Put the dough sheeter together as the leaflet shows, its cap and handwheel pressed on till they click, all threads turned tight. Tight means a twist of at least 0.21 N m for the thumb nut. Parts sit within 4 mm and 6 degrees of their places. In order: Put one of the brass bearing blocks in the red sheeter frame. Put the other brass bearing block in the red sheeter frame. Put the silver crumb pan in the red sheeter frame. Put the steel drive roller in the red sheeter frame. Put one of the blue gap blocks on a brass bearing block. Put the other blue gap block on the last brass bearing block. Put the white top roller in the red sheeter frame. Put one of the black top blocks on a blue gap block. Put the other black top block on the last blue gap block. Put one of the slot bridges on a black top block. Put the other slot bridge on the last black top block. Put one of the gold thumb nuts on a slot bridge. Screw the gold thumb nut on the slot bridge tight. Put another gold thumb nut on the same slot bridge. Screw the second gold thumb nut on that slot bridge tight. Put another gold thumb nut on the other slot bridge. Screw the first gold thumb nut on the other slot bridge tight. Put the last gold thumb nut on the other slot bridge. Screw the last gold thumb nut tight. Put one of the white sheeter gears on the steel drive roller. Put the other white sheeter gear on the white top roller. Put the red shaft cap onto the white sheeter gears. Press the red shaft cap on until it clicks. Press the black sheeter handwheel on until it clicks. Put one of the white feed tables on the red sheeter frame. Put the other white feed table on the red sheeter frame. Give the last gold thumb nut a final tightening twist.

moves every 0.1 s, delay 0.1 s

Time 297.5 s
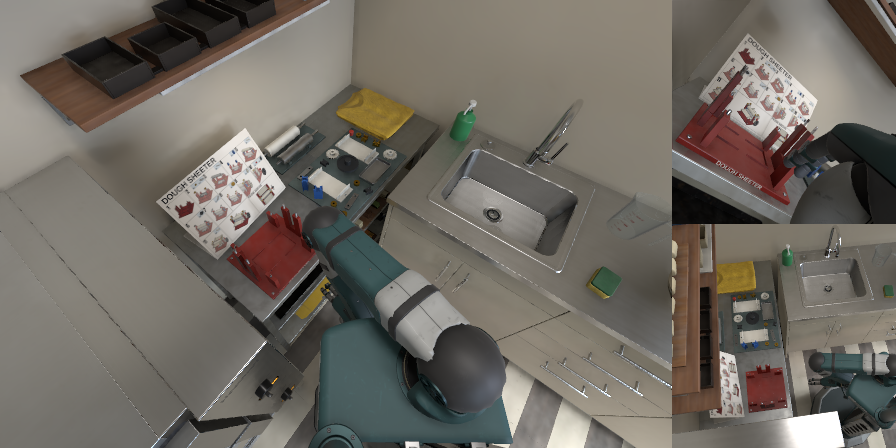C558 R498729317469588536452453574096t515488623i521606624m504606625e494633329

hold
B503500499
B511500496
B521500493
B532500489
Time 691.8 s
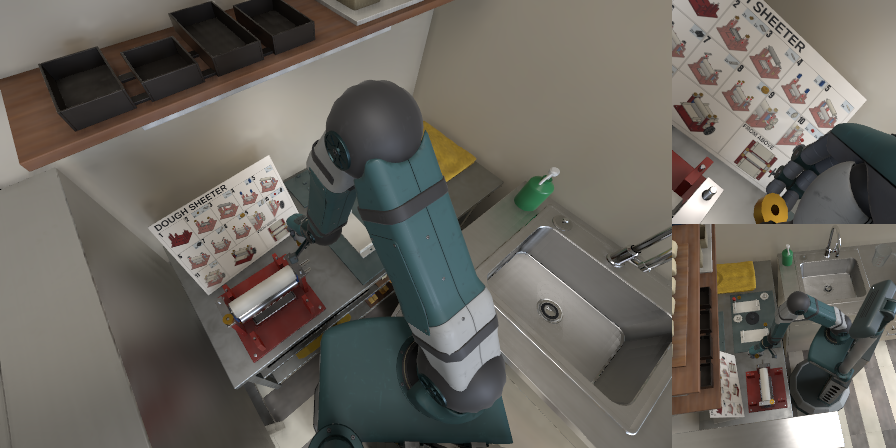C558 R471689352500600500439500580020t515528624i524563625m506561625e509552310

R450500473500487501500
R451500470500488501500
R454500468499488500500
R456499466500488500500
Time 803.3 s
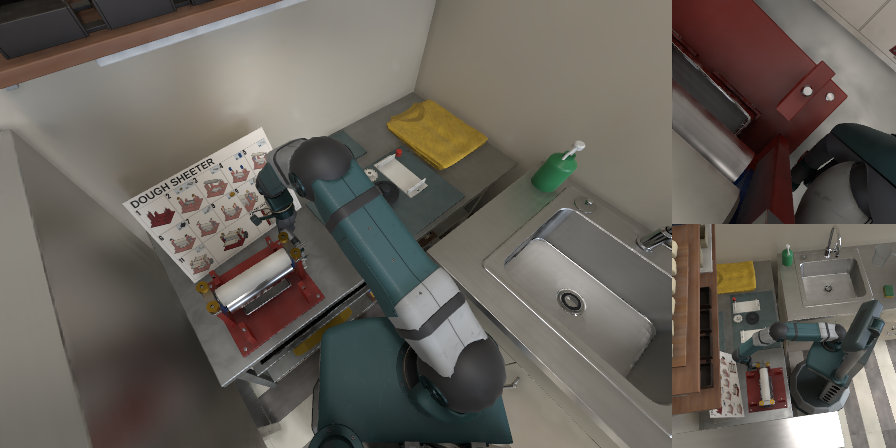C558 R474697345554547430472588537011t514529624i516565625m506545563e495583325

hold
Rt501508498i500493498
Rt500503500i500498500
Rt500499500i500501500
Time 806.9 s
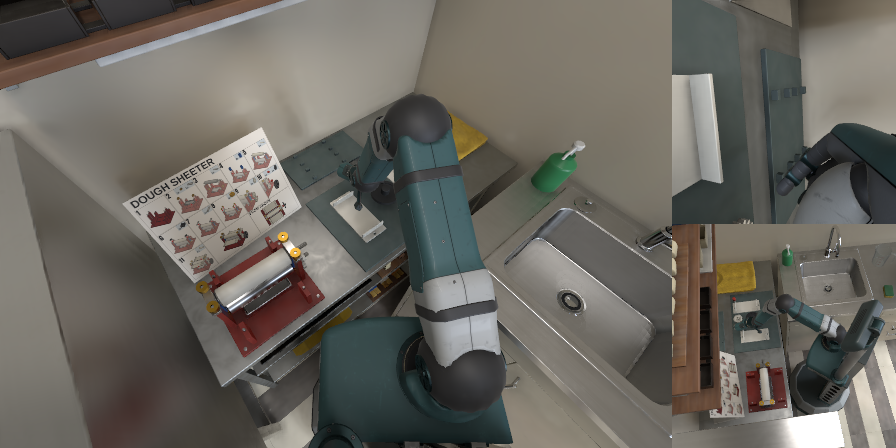C558 R519694421543573553419504559023t515521624i515573625m506544574e529574336

R523502520515498493500
R509502507506500497500
hold
R500500500
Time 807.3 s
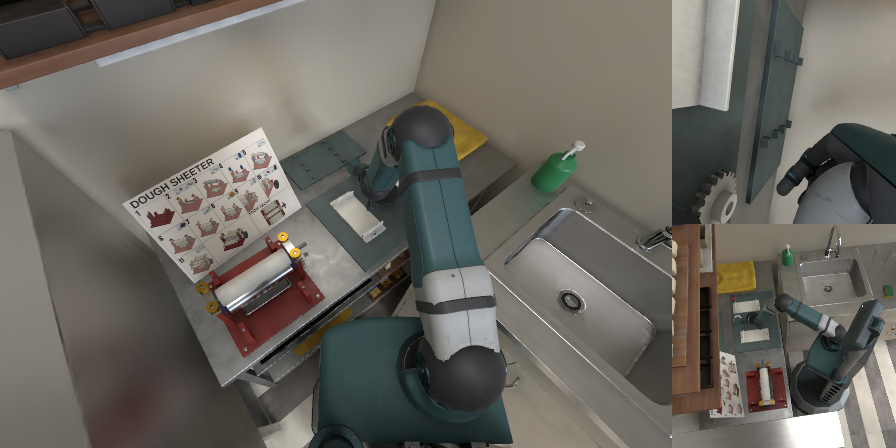C558 R527694429547559566418500558023t515520624i515573625m506544574e533581340

R500502501500500500500
R503512504
R505521508500501500500
R506524509
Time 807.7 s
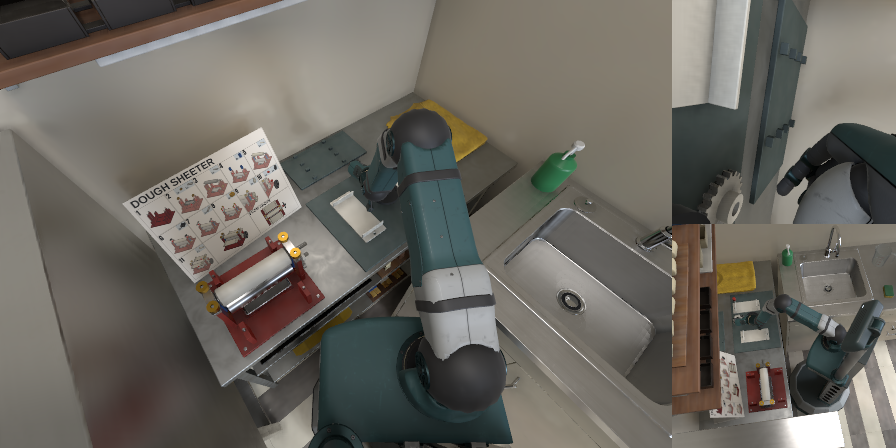C558 R528698430547559566419500558023t515520624i515573625m506544574e533583341

R506522508500501500500
R504516505
R502510503
R501504502
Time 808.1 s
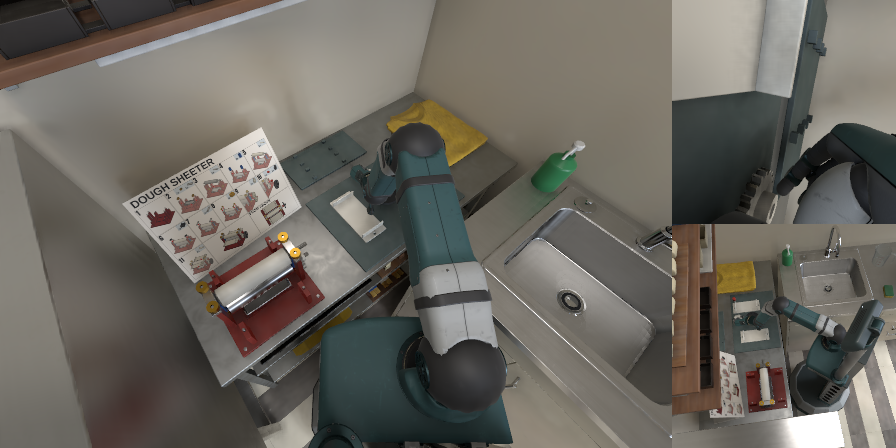C558 R530706433548559565419500559023t515520624i515573625m506544574e534592344

hold
R500500500500500501500
Rt500505500i500495500
R500500500500500500500
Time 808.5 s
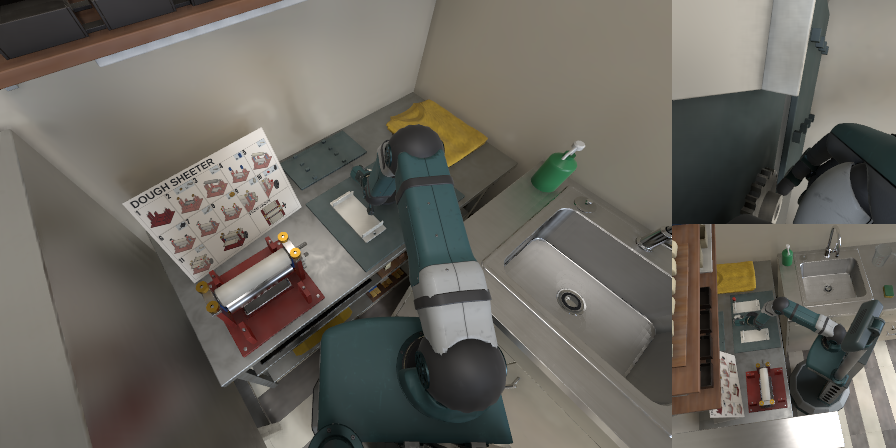C558 R530707433548559565420500560023t515521624i515573625m506543574e534594344

Rt500505500i500495500
Rt500504500i500495500
Rt500504500i500495500
Rt500504500i500495500
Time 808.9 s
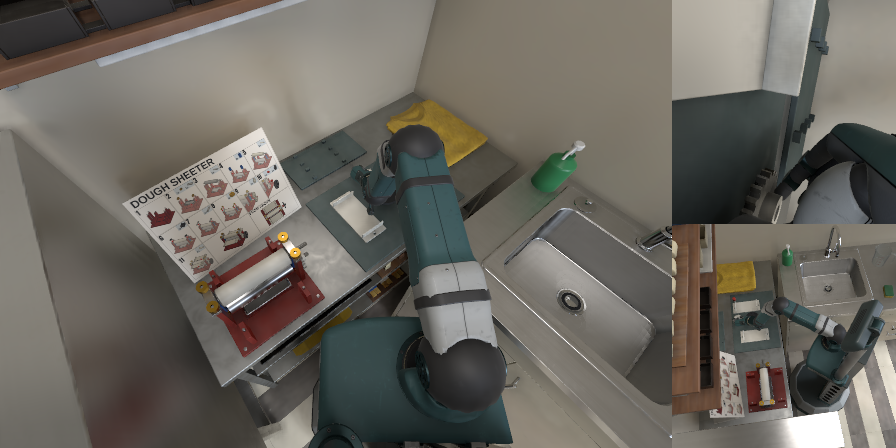C558 R530707433548559565420500560013t515527624i515567625m506544574e534594344

Rt500502499i500498499
Rt500506498i501494498m500500499
Rt501509497i502490497m500500497
Rt501510498
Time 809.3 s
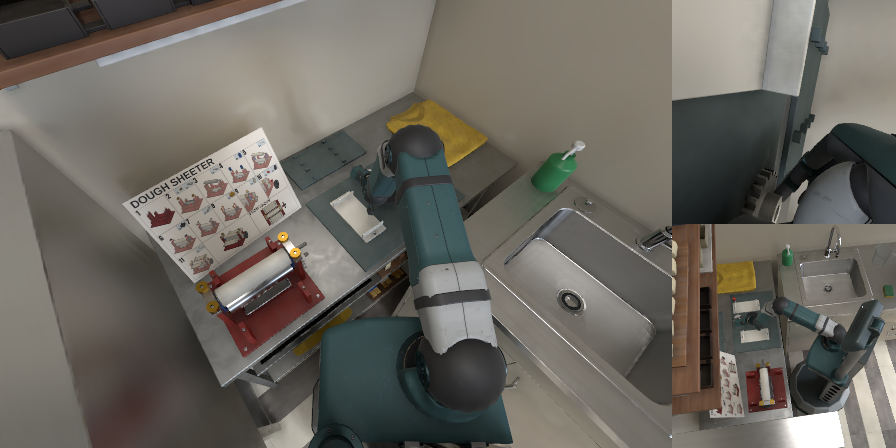C558 R530707433548559565420500560012t515528624i515565625m506544574e534594344

Rm500500497
Rm500500497
Rm500500497
Rm500500497
hold
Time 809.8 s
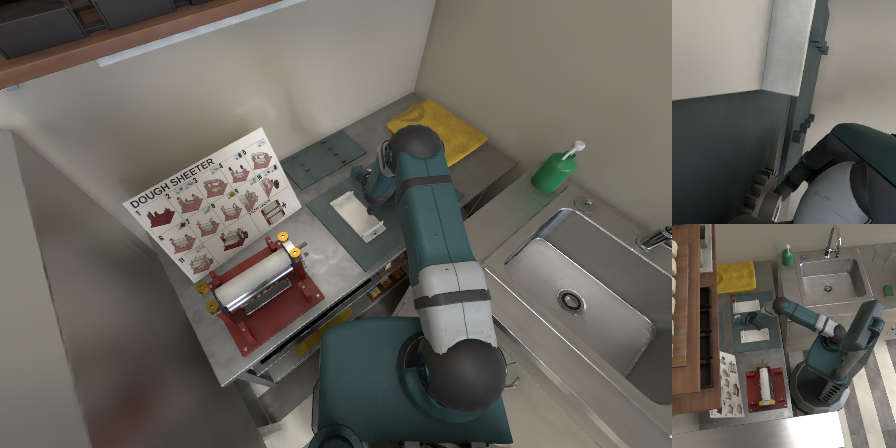C558 R530707433548559565420500560011t515528624i516565625m506544569e534594344

R500499500m500500497
R500492500
R498483498499500501500m500500497
R487478487491501504500
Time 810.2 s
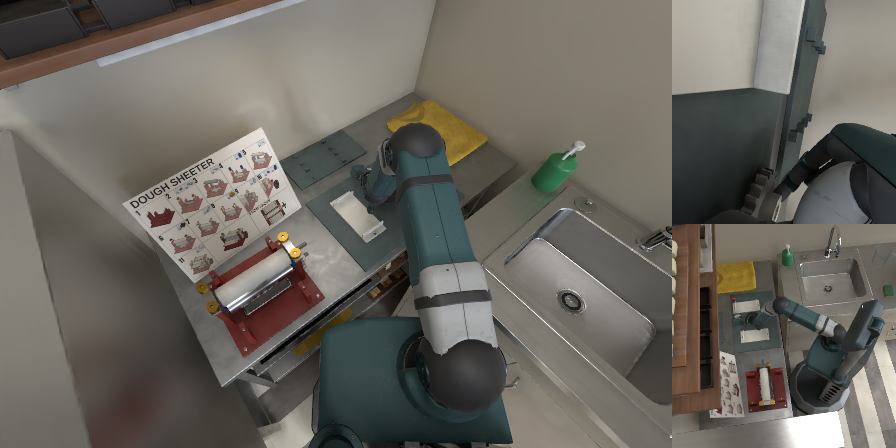C558 R530704433548559565420500560011t515528624i516565625m507544565e534593344

R475476475483502508500
R467478468477503509500m500501499
R463483464474504508500
R463487463473505507500
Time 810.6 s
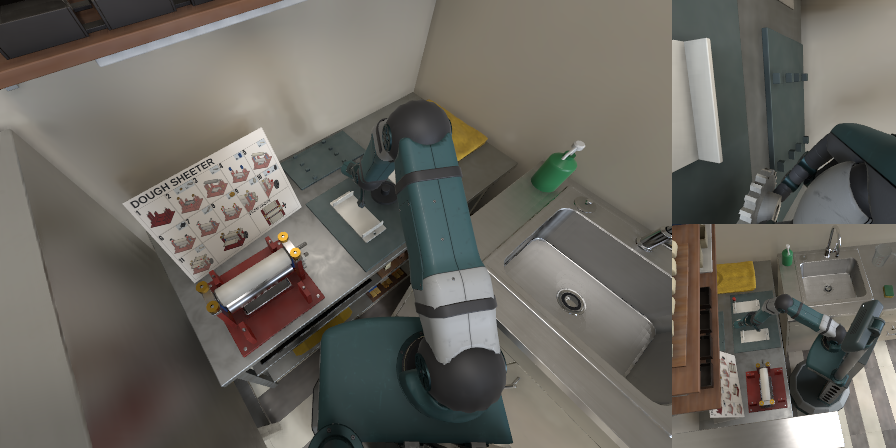C558 R519696422542578545421507561011t515528624i516565625m507544563e530577338

R464488462473507506500
R465488460473508504500
R466488459473509502500
R468488457473510499500
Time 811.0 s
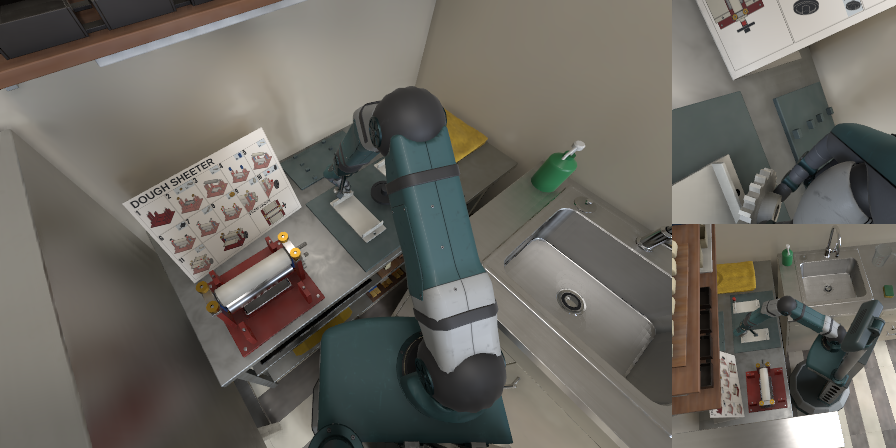C558 R504691403539592508426526562012t515528624i516565625m507545563e524567331

R470489456473511497500
R472490455473512494500
R474490454473512491500
R477490453474512489500
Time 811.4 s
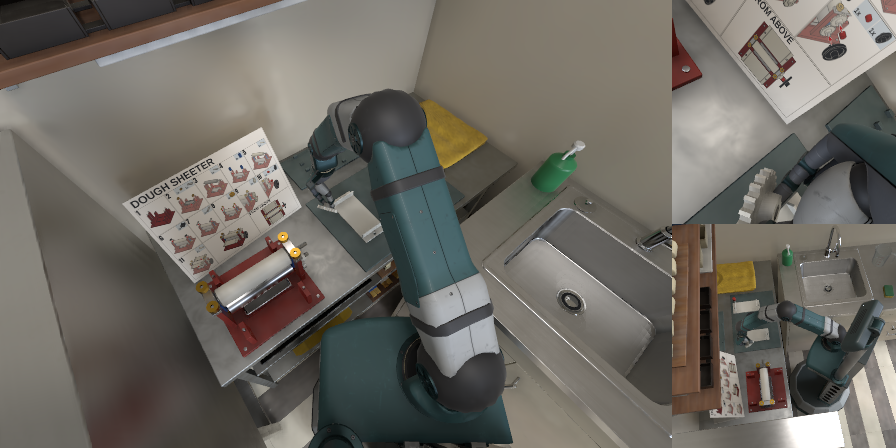C558 R492686383542584466439554558012t515528624i516565625m507545563e517566327

R480491451475513486500
R483491450477513483500
R486492454479511482500
R492495472487506488500
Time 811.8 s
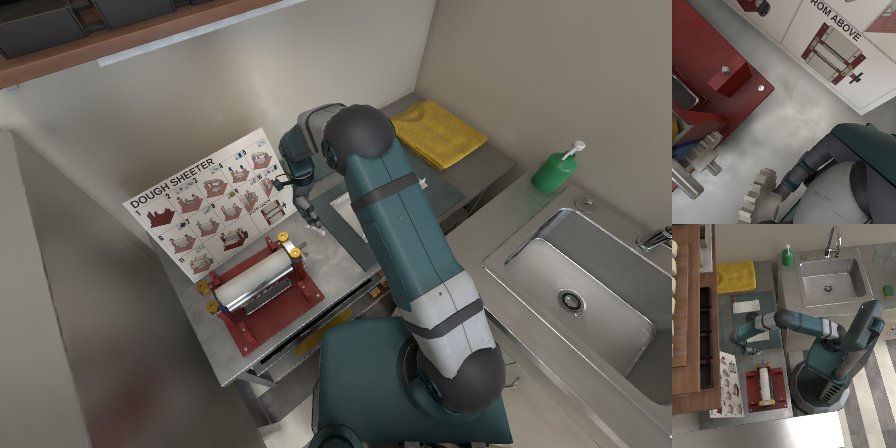C558 R483681360548556433463583543011t515528624i516565625m507545563e507571326

R498498491
hold
R502500501
hold
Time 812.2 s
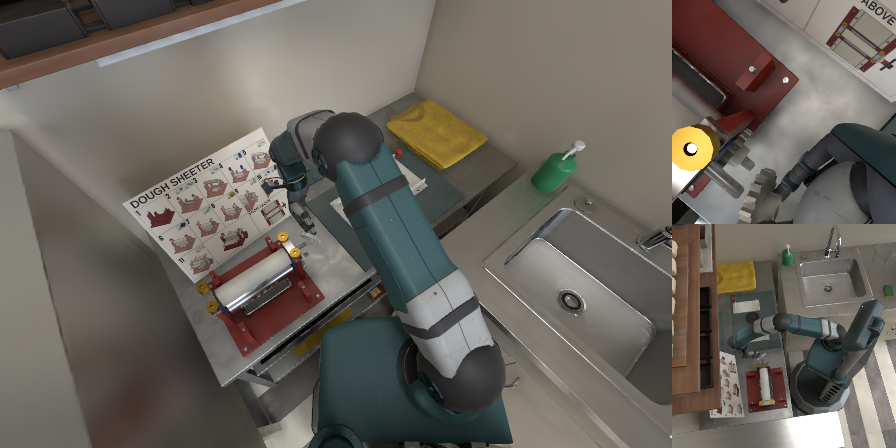C558 R482680355549547427471588538011t515528624i516565625m507545563e504574326

hold
R496501496500500499500
R493502493
R492502493500499499500
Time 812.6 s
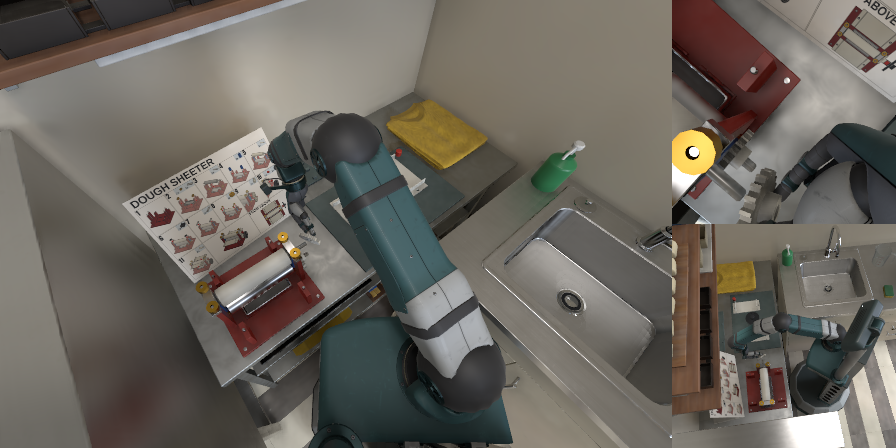C558 R481680354550547427472588537011t515528624i516565625m507545563e503574326

R495501496
R499500498
R501500498
R501501498
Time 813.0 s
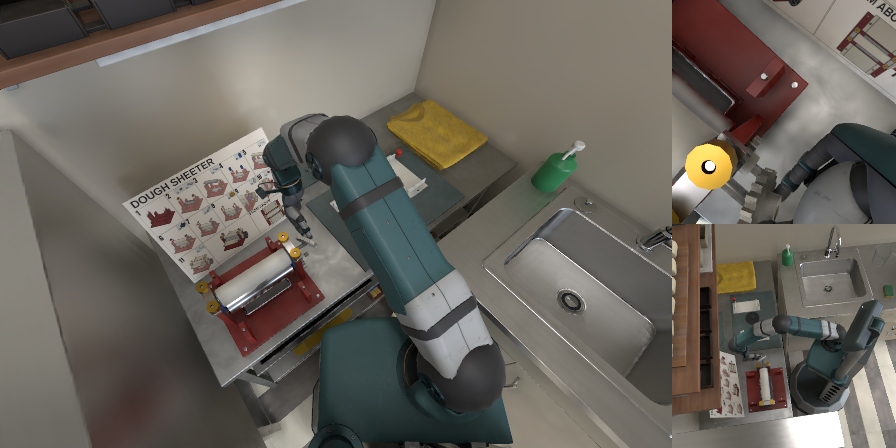C558 R479681352551547427472588537011t515528624i516565625m507545563e502574325

R502501498
R502501498
R502501498
R501501498
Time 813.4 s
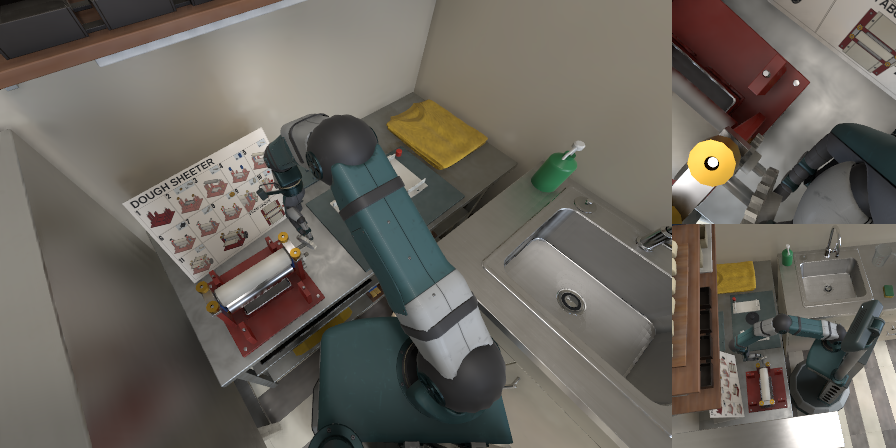C558 R480681352551547427472588537011t515528624i516565625m507545563e502574325

R501502498
R501502498
R501501497
R500501497
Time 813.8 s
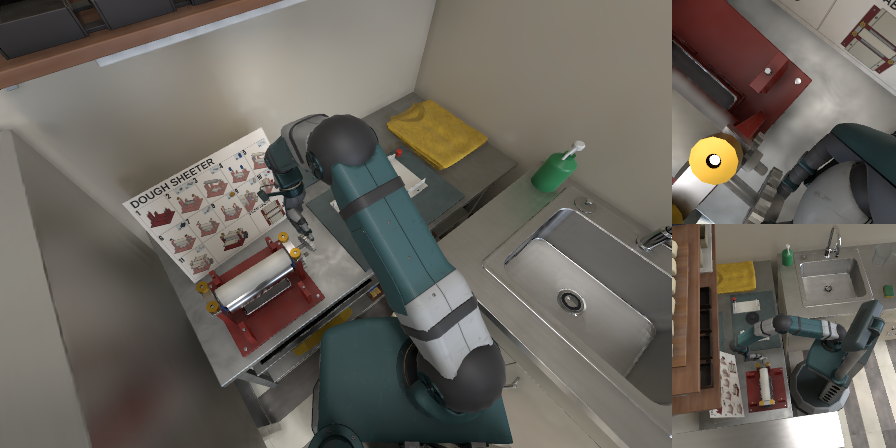C558 R480682351551547427472588537011t515528624i516565625m507545563e502573325

R498501497500499500500
R496500497
R496500496t503509498
R498500497
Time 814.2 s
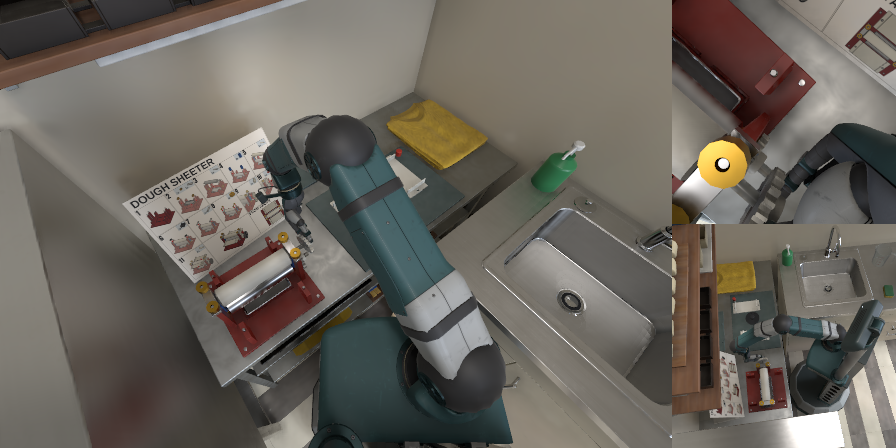C558 R479682350551547428472588537011t515528624i516565625m507545563e501573324

R499500499500500500500
hold
hold
R497500497500499500500
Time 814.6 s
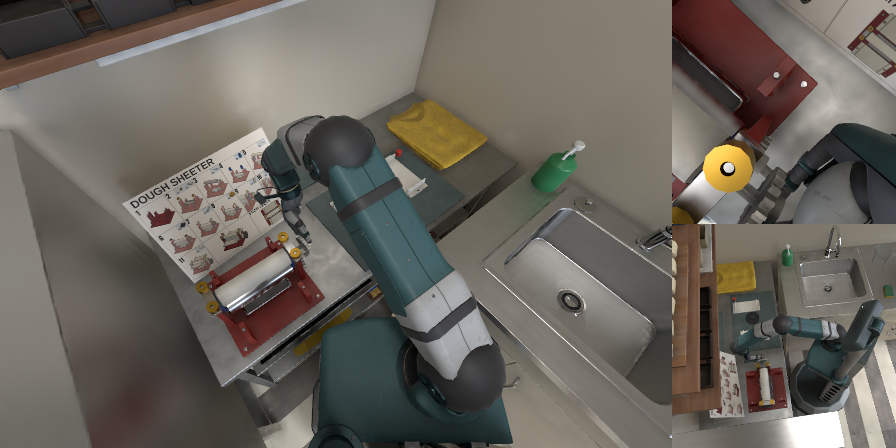C558 R479682350552547428472589537012t516528624i516564625m507545563e501573324

R494500494
R491500493501499500500
R491500494501499500500
R492500494500499499500
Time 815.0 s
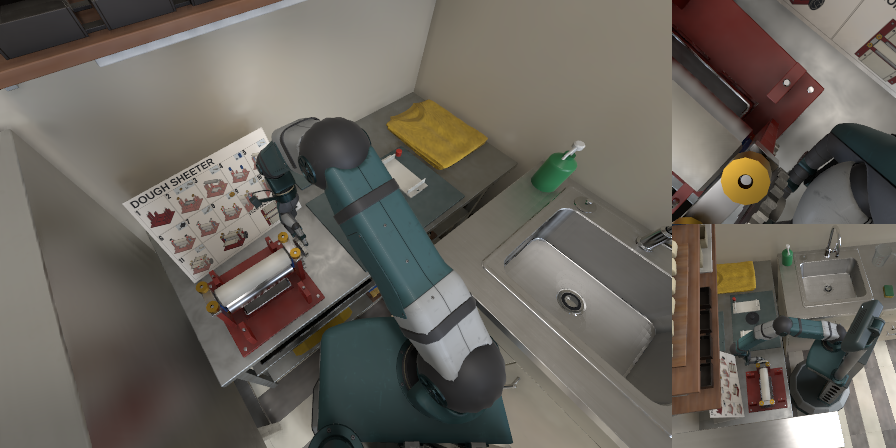C558 R476682347553547429471588537012t516528624i516564625m507545563e499573323

R493500494500499499500
R495500496
hold
hold
